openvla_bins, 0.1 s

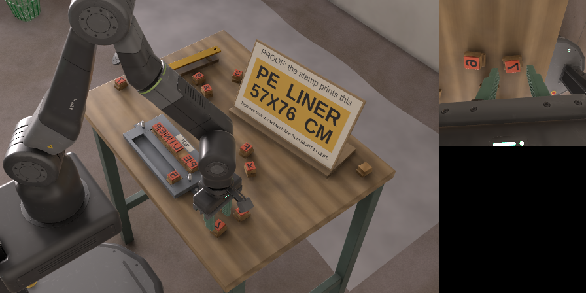R -4 166 1263, 1 66 75, -69 55 -48, 44. Base. Camera 1114, 0 -66 -75

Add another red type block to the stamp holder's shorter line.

129 132 131 128 127 127 102 128 128 128
